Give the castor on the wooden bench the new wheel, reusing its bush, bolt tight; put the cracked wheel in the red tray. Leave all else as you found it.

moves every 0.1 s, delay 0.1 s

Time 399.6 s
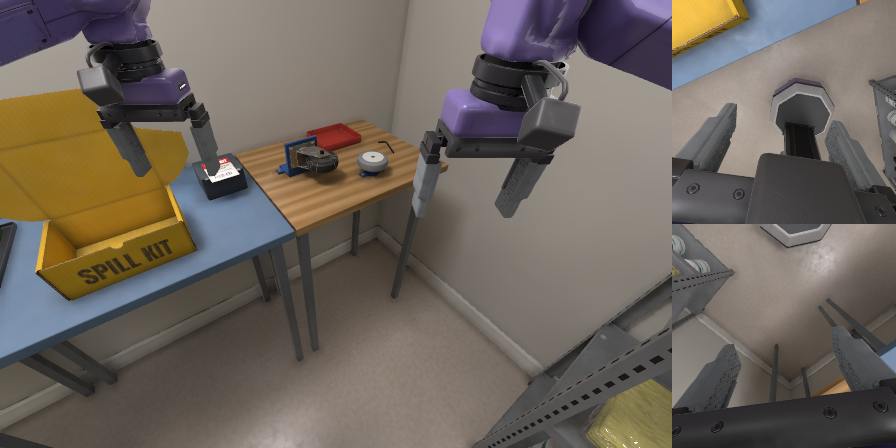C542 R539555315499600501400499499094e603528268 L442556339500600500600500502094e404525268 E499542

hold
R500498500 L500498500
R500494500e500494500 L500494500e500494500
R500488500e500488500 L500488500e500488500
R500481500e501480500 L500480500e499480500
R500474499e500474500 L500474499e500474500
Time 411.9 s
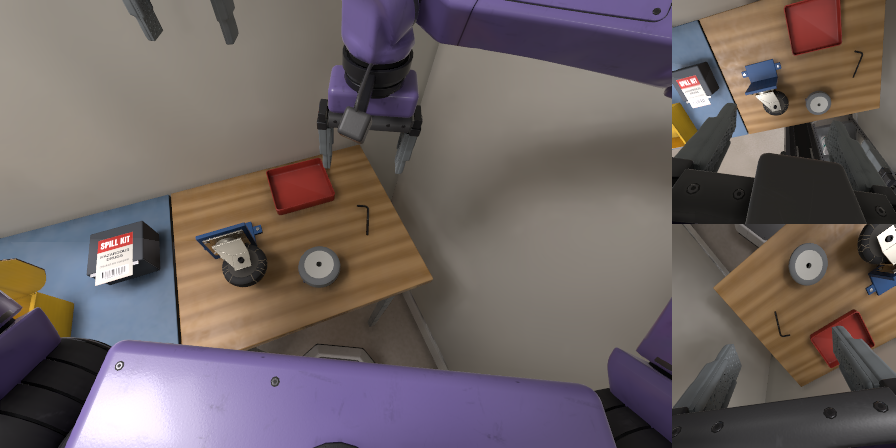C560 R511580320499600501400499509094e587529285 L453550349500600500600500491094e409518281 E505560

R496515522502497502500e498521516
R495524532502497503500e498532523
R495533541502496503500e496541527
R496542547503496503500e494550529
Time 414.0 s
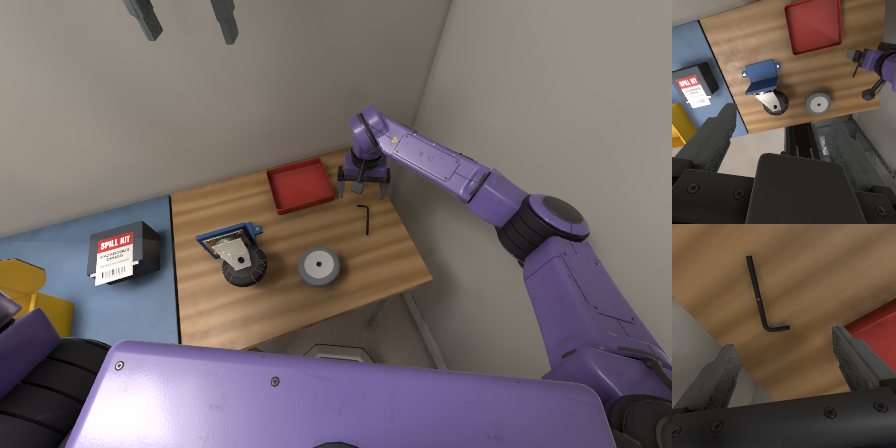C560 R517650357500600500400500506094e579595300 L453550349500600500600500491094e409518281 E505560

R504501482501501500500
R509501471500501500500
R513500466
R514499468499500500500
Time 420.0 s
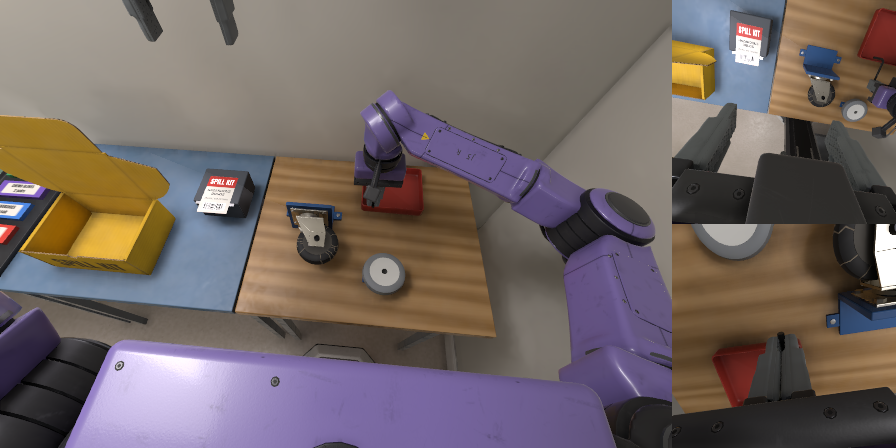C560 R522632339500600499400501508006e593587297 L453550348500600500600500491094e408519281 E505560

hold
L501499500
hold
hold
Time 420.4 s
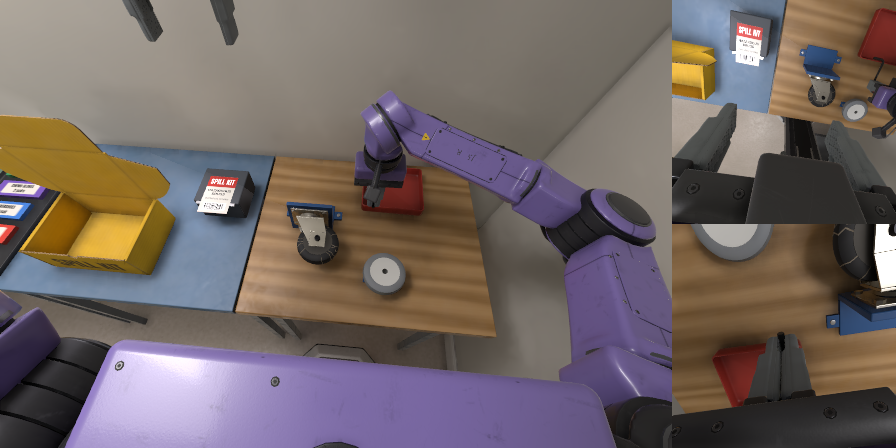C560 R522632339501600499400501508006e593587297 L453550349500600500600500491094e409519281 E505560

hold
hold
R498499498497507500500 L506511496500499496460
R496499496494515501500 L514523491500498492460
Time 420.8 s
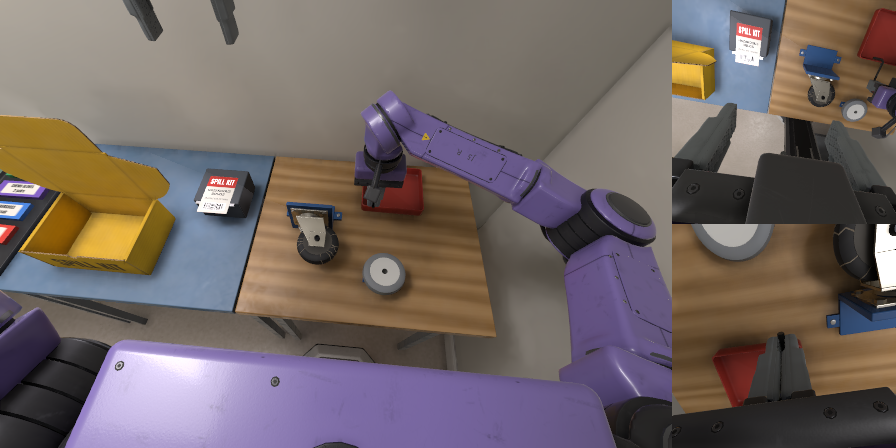C560 R522632339501600499400501508006e593587297 L453550349500600500600500492094e409518281 E505560

R494498494492521501500 L522539486500497487460
R492498494491523501500 L527548482500497483475e465524498
R492498494491523501500 L530554480500496481500e462530498
R492498494490524501500 L532556478500496479500e463533499
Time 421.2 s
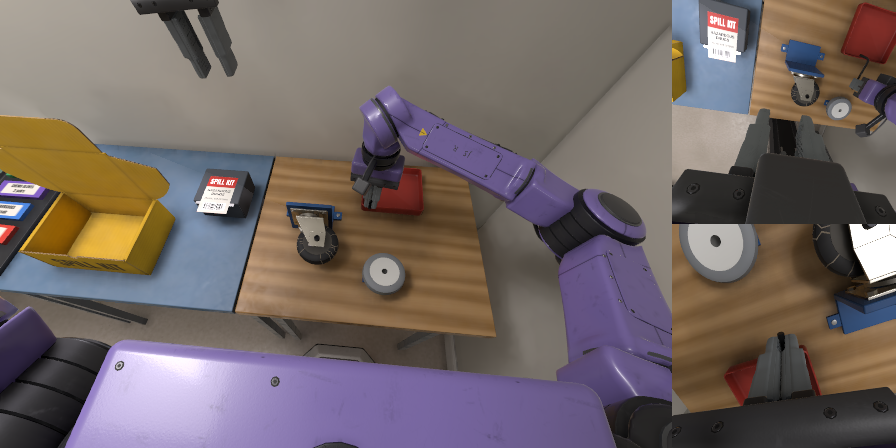C560 R520631337499600491404501529006e591588297 L460562344513599501599487494030e402522280 E505560

R492497494490524501500 L533556478500496479500e465535498
R493497494490524501500 L533556477500496479500e468535498
R492497494491523501500 L533556477500496479500e471536497
R492497495491523500500 L532555476500495479500e474536497
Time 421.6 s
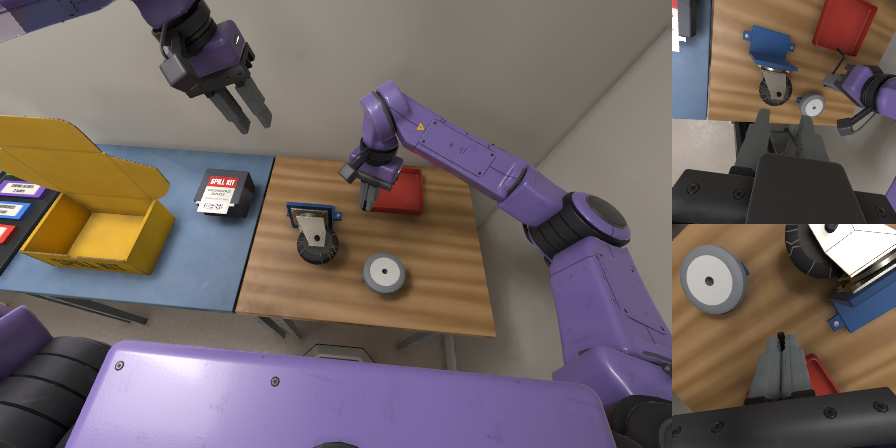C560 R518631335494598481415505553006e589591298 L470580338535594502594465499030e391533280 E505560

R492497495491523500500 L532555476500495479500e476537497
R492497495490524500500 L531555475500495479500
R492497495490524501500 L530554475500496479500
R492497495490524501500 L529552476500496480500
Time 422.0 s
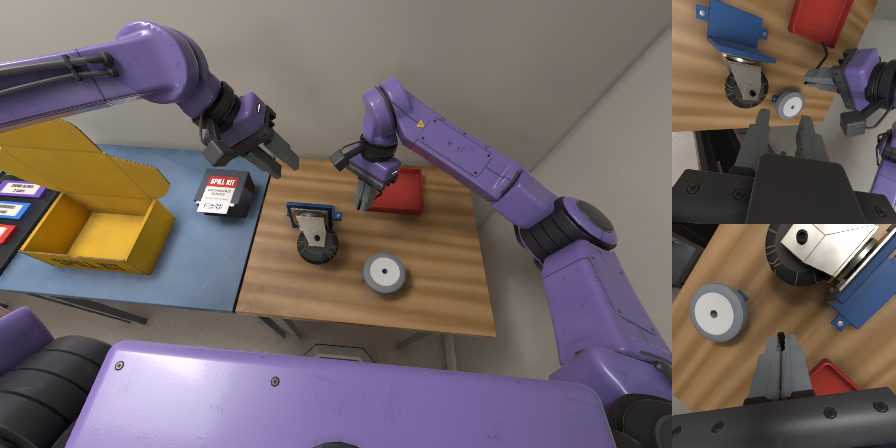C560 R515630334488596473431511572006e587593297 L480597330554584504584445503030e384544279 E505560

R491496496491524501500 L525544479500496483500
R491497496491524500500 L520535482500497486500
R491497497491523500500e493516496 L512521488500498491500
R491497497490523500500 L506511494
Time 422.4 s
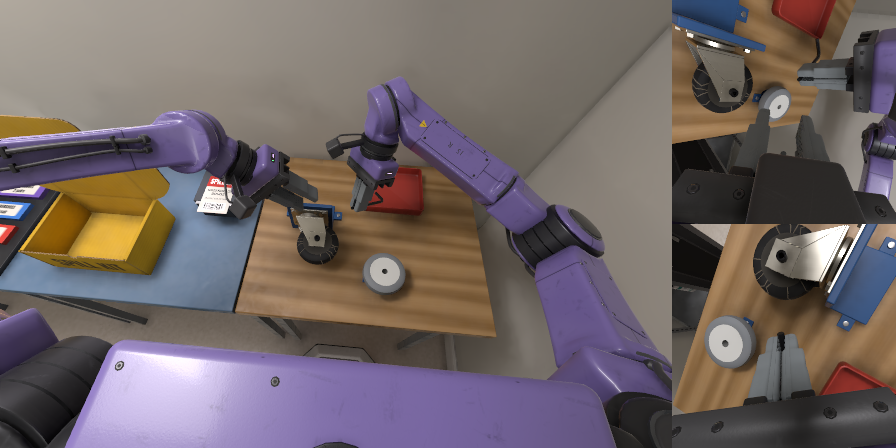C560 R512629332479592468453519586006e586597297 L488611324568573506572431506030e380552279 E505560

R491496497490524500500
R491496497490524500500
R491496498490524500500e498512495
R491496498491523500500e499511495
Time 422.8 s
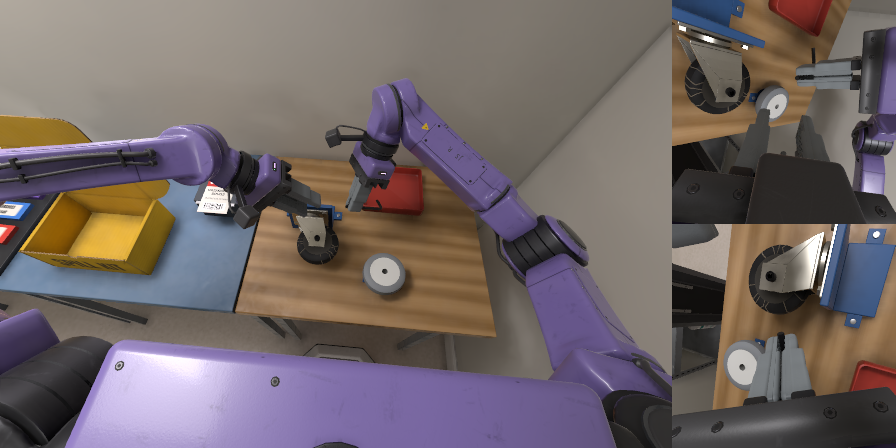C560 R509627331470589465476529593006e584603295 L489613323570571507570429507030e379554279 E505560

R491496499491523500500e500510495
R491496498490523500500e501509494
R491496499490524500500
R491495499490524500500
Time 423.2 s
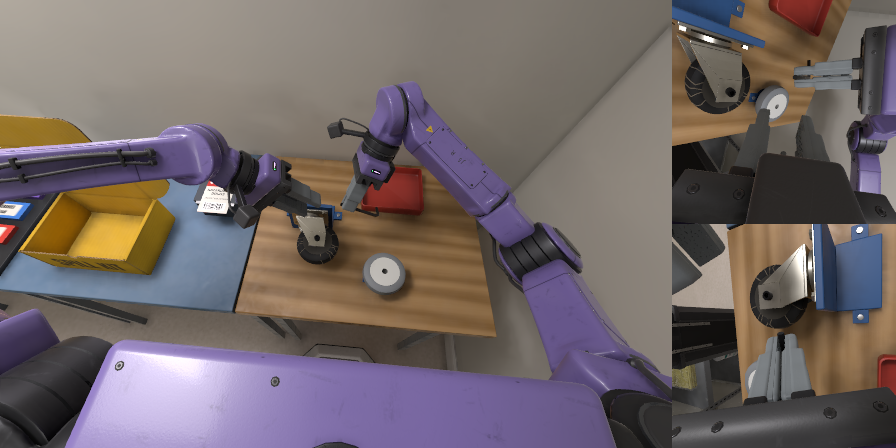C560 R506626331461585465500539592006e583606293 L489613323570571507570429507030e379554279 E505560

R491496500490524500500e500511494
R491496500490523500500e500510494
R491496500490523500500e501510494
R491496500490523500500e502508494
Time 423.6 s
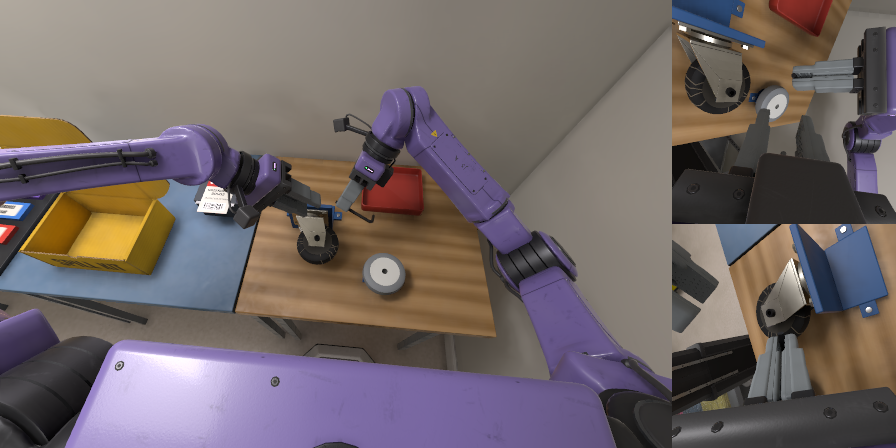C560 R504625331453582466521547586006e583609291 L489613323570571507570429507030e379554279 E505560

R491496500490524500500e505506494
R491495501490524500500e508502495
R492495501489524500500e510500496
R492495501489523501500e510500496
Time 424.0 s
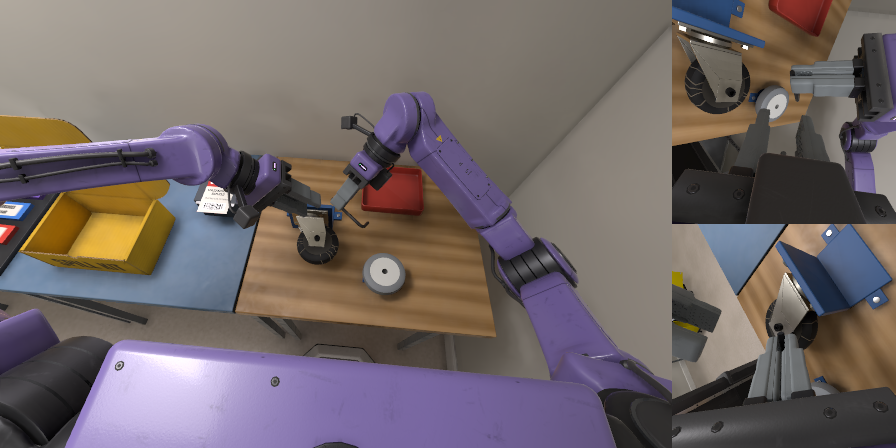C560 R501624331445578471542556572006e584612290 L489613323570571507570429507030e379554279 E505560

R492496502489523501500e511499496
R492496502490523501500e509501495
R492496502490524500500e509501495
R492495501490524500500e508503495
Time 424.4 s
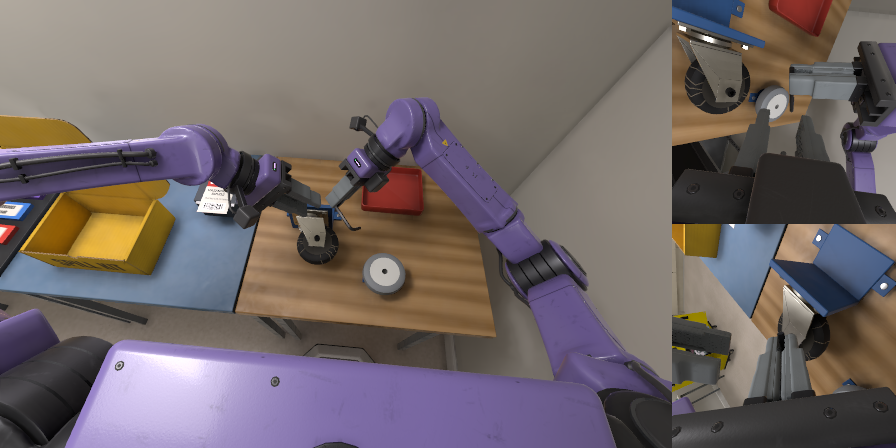C560 R498623332437575478559564549006e587611288 L489613323570571507570429507030e379554279 E505560

R492495502489524501500e509501495
R492495502489523501500e507503495
R493495502489523501500e506503494
R494496502490522501500e507502495
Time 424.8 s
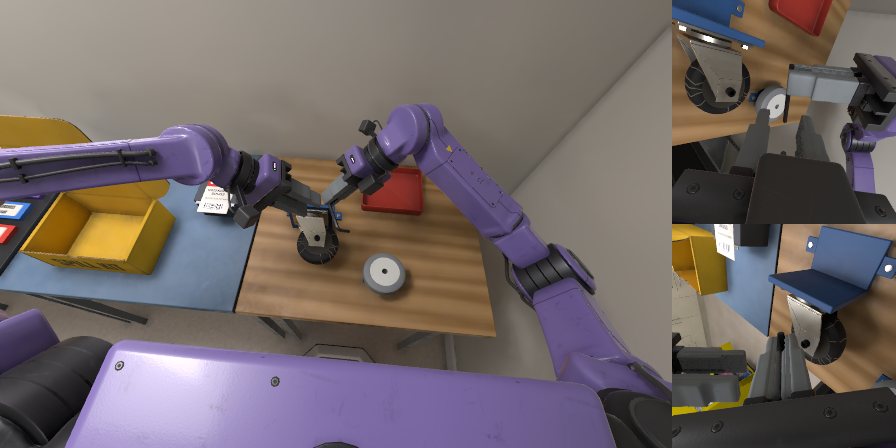C560 R495621332432572486568569524006e590612287 L489613323570571507570429507030e379554279 E505560

R496497501493516501500e506500496
hold
hold
hold
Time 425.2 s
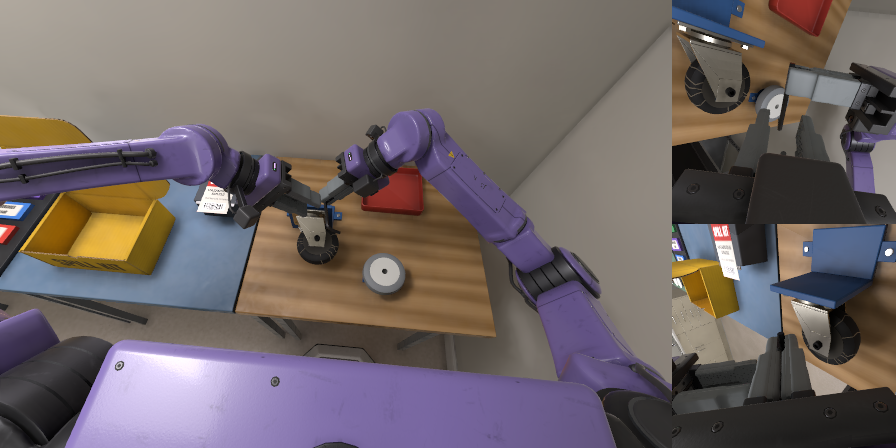C560 R494620333430571493570571508006e592612286 L489613323570571507570429507030e379554279 E505560

hold
R500499500 L506505500
L511511501
L516516501e513498518
L517517502500499500500
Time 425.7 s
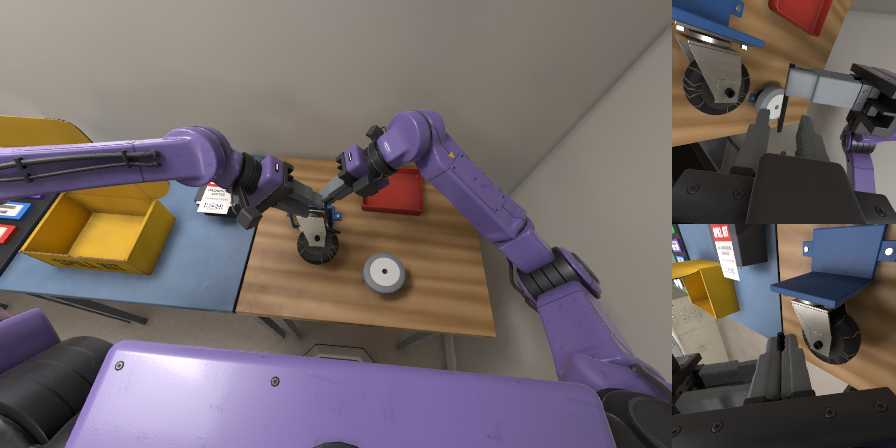C560 R494620333430571493570571507006e592612286 L490614323570571507570429507030e381553281 E505560

L517517502
R500500500 L515515502
L511511501
hold
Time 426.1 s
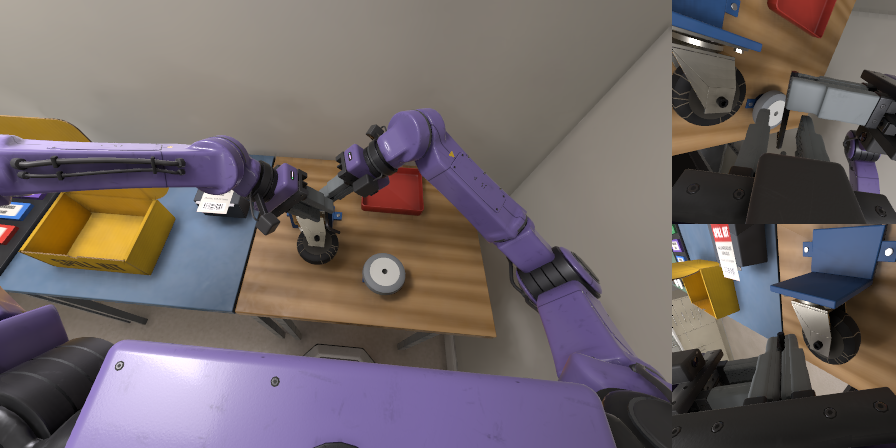C560 R494620333430571493570571507006e592612286 L496620324570571507570429507030e385552287 E505560

hold
hold
hold
L500500499500500500470
hold
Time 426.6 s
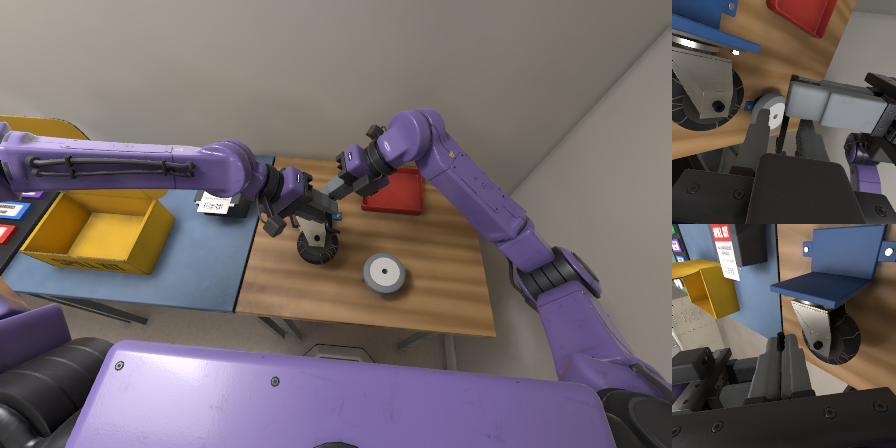C560 R494620333430571493570571507006e592612286 L497621324570571507570429507030e387552289 E505560

L500500500
hold
hold
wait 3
R500500500500501500524
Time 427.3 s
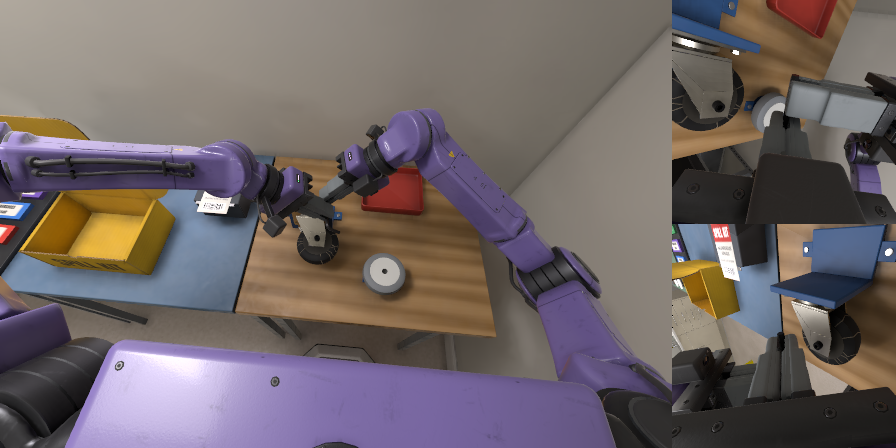C560 R494620333430571493570571507006e592612286 L497621324570571507570429507005e387552289 E505560

hold
hold
hold
R505495500
R513487501
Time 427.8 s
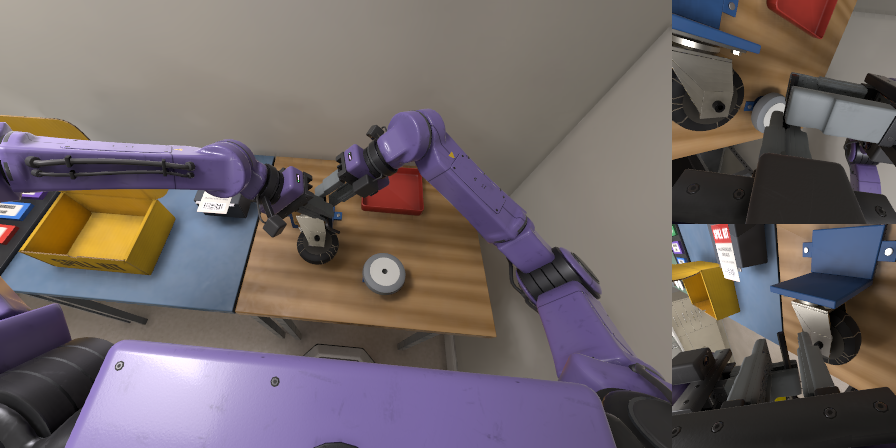C560 R494620333429571493570571506030e592612285 L497621324570571507570429507005e387552289 E505560

R527480498502500500527e526482497
R540479493504501500500e544473488
R550483488504502500500e556467479 L500501500501501503500
R554490484500502499500e555468473 L498504502503502510500
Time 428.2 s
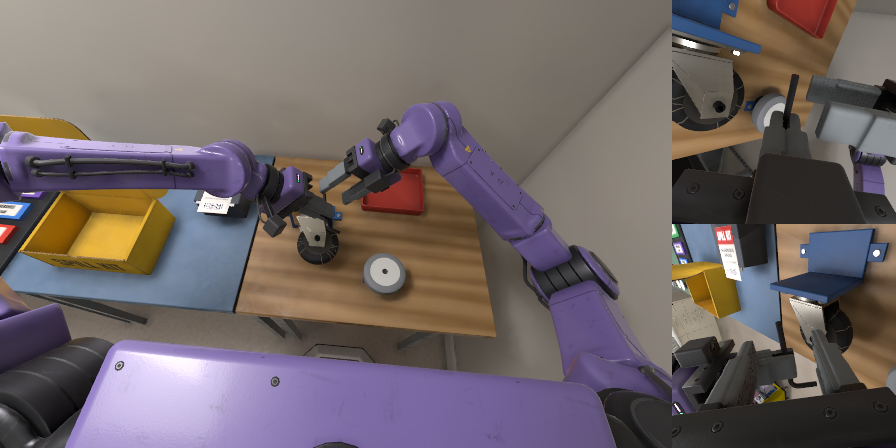C560 R501615332430571495570571507057e599608284 L497621324570571507570429507005e387552289 E505560

R548492482497500499500e545472474 L496507504505503517500
R536490480496499500500e534475478 L494509506507503522500
R522489483e523481484 L493510507507503524500
R510492488 L493510507508503524500
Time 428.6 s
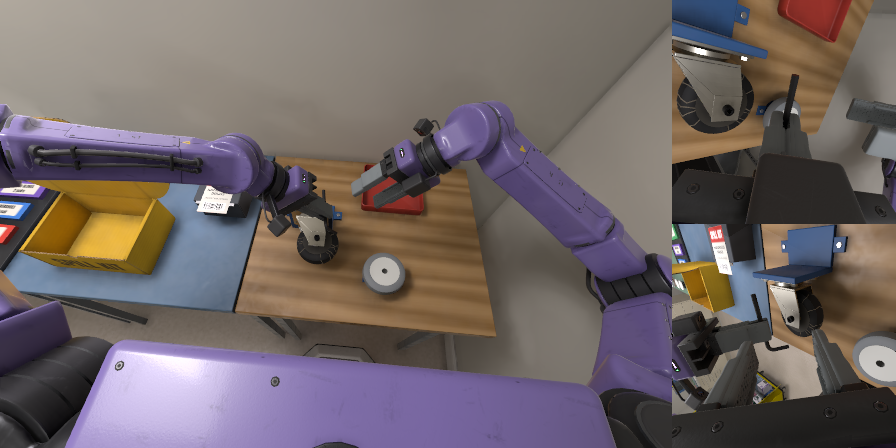C560 R516612327430571496571570506057e614599277 L496623325560579508580439503005e392545291 E505560

L493509507508503524500
L493509506508503524500
R500499499 L492509506508503524500e547469505
L493509505508502524500e548473504
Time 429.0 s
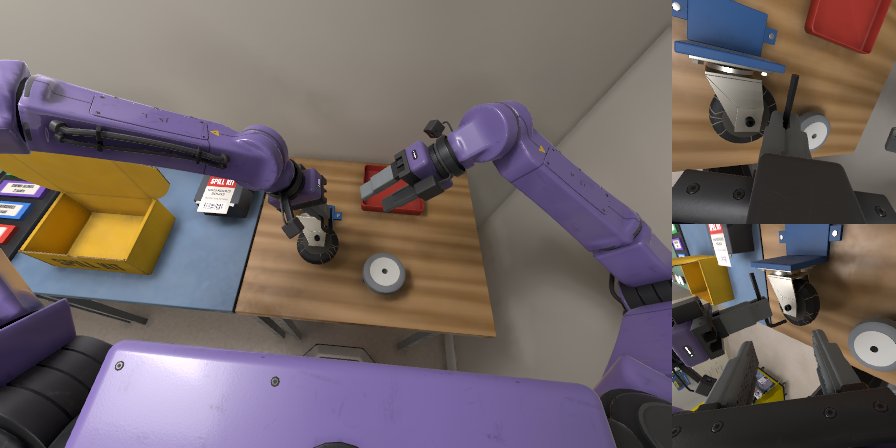C560 R518610324430571495571571506057e617596274 L494626327538591514592462496005e406533294 E505560

L493508505509503524500
L493507504509503523500
L494505504508502519500
L496503502505501512500
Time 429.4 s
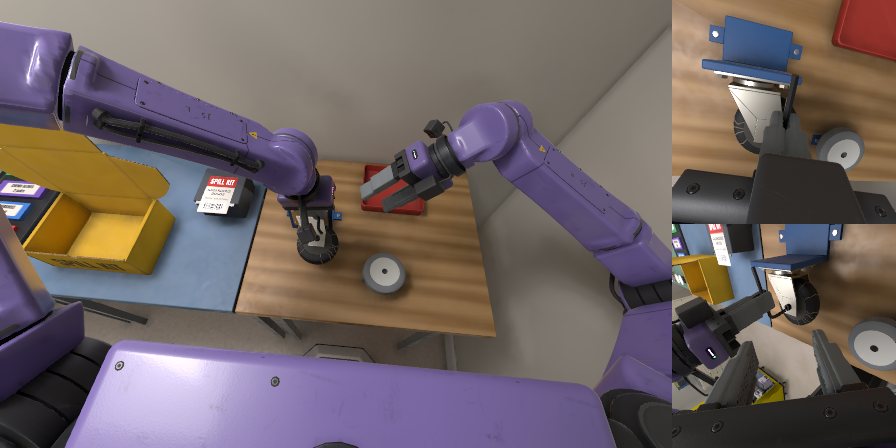C560 R518610324430571494571571506057e617596274 L492629329514597522599488490005e421525295 E505560

hold
hold
hold
hold
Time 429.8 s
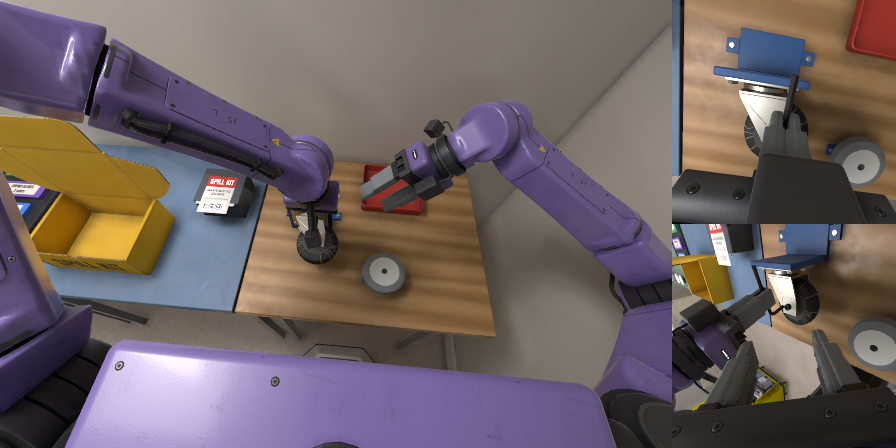C560 R518610324430571494571571506057e617596274 L491630329503597526599499489005e428522295 E505560

L500503498500500501500
R501500500 L500506496500500502500
L500507495
L499507496
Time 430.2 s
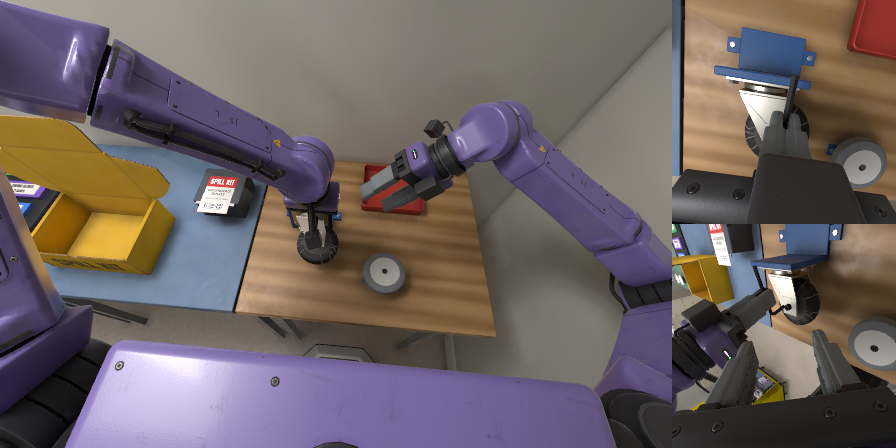C560 R518610324430571494571571506057e617596274 L491630329503597526599500489005e429522295 E505560

L499505498
L499504499
L500502499
L500502498
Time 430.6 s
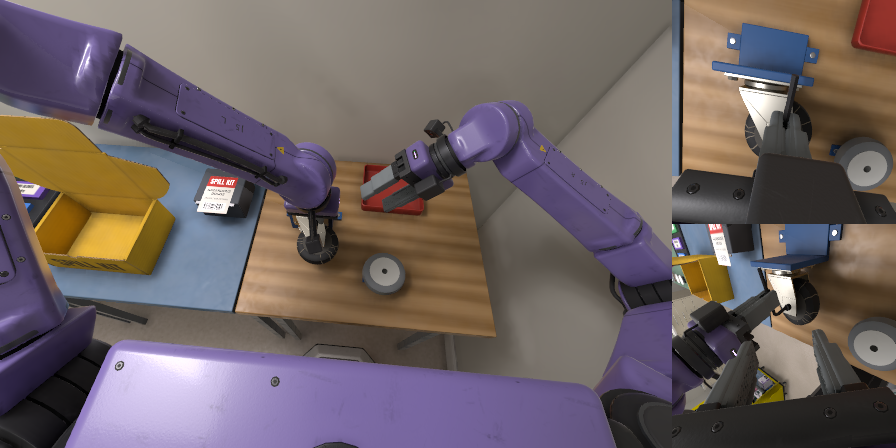C560 R518610324430571494571571506057e617596274 L491632328502597526599501489005e431522295 E505560

hold
L500502498
hold
L500502499499500500500
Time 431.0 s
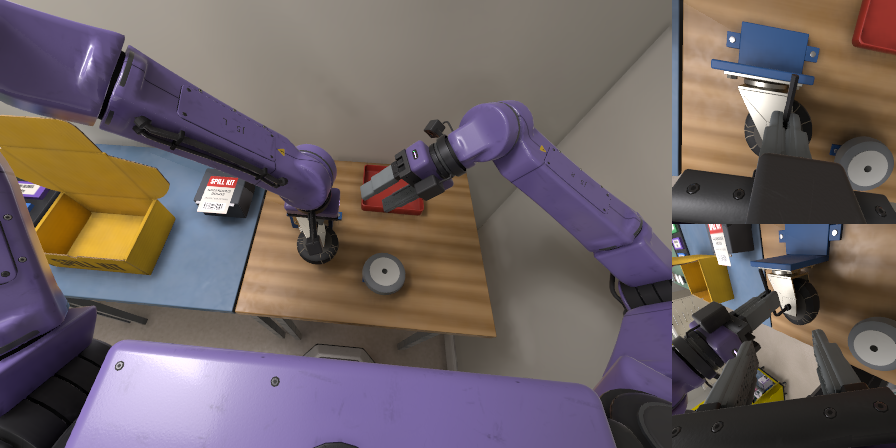C560 R518610324430571494571571506057e617596274 L491633328502597526599501489005e431522295 E505560

L500504501493500501500
L500507503486500502500e488522517
L500510504480500502500
L500510504478500502500
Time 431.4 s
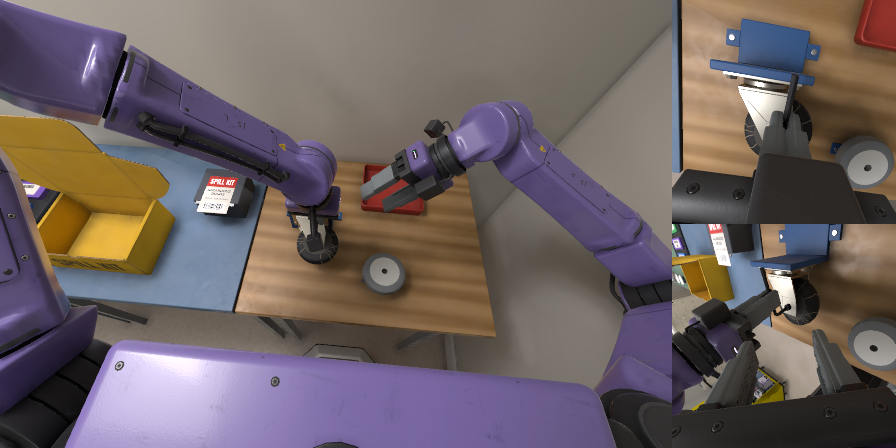C560 R518610324430571494571571506057e617596274 L491633328501598521599502489005e430524297 E505560

L500508503484500501500
hold
L500502500
hold
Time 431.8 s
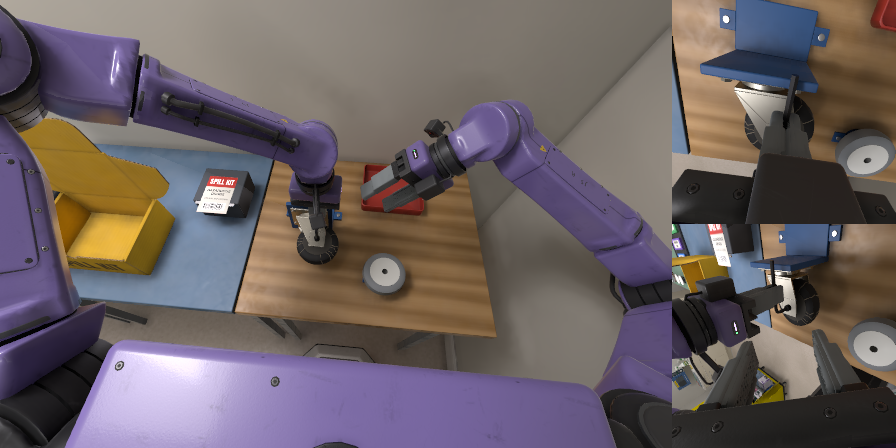C560 R518610324430571494571571506057e617596274 L491635329499600500599501489005e428532302 E505560

hold
hold
L497501500500492500500
L494501500500484500500
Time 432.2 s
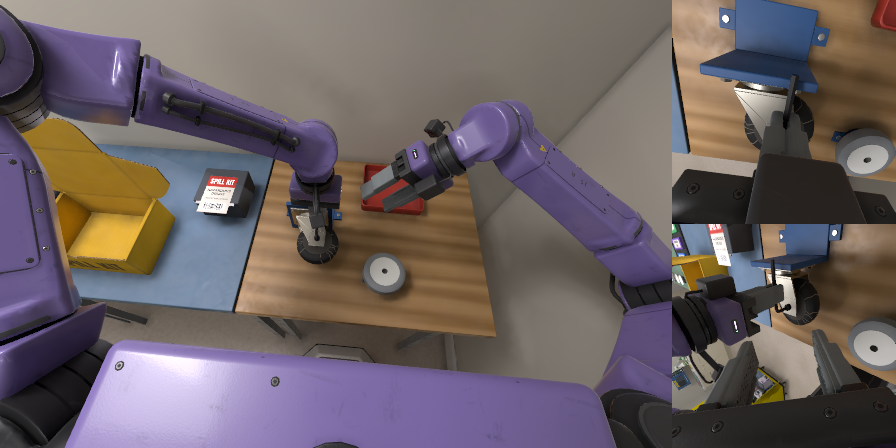C560 R518609324430571494571571506057e617596274 L491636329499600500599501489005e428533303 E505560

L492501500500477500500
L491501499500475500500e502491495
L491501498500474501500e502491495
L490501498500472501500
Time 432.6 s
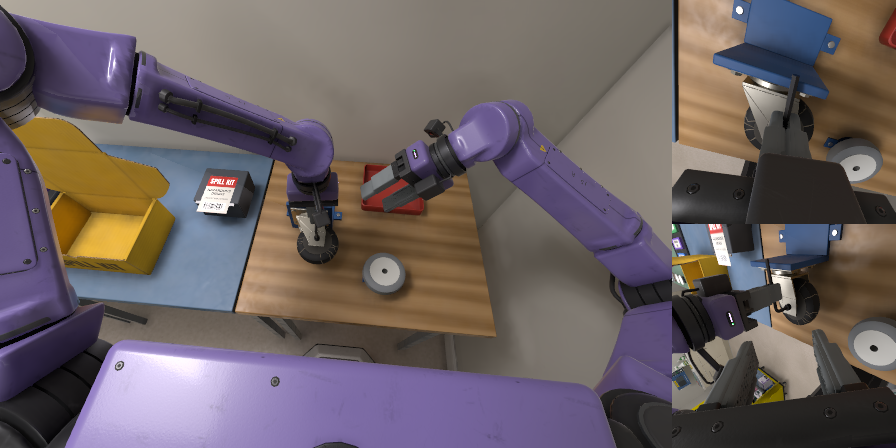C560 R518609324430571494571571506057e617596274 L489636329500600500600500507005e428530301 E505560

L490501497499471501500
L490501496500470500500
L491501495500471500500
L492501495500472500500e506490492
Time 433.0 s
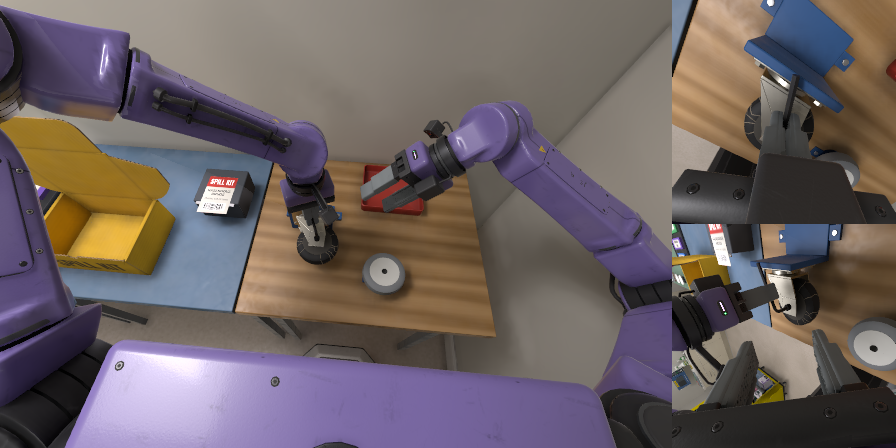C560 R518610324430571494571571506057e617596274 L486636329499600500593500536005e429528299 E505560

L492501495499473501500e506491493
L493501495499475501540e506492494
L495501496499482501540e505494495
L497501497500489501540e504496497
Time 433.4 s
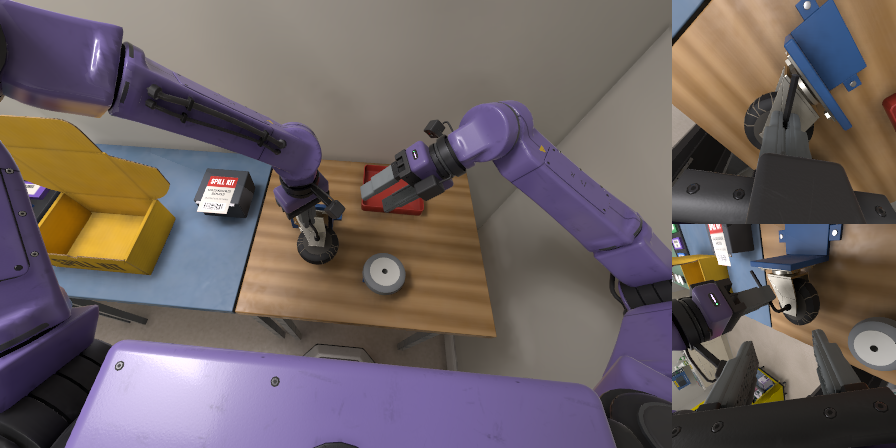C560 R518610324430571494571571506057e617596274 L484636327500600500579500562007e430524297 E505560

L499500499500496500540
L500499500500499500540
L500499500500500500518
hold
